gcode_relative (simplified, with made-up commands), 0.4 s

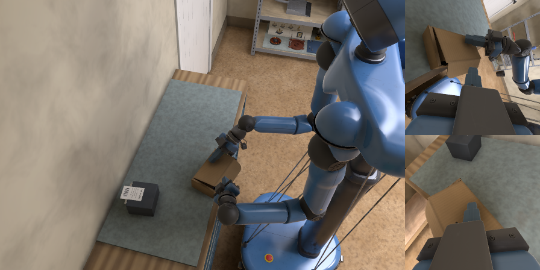R 453 6 103, 53 56 -64, 68 -73 -7, 0. L 367 135 166, 20 -86 -48, -56 -50 66, 0. Base. Camera 280 836 1336, 16 -60 -78, -97 -26 0

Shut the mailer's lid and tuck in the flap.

T1 G91 G1 X6.4 Y-1.2 Z8.2 A0.5 B7.7 C0.5 S0.1
T2 G91 G1 X-5.2 Y-45.9 Z1.7 A20.8 B-18.4 C-24.1 S0.0
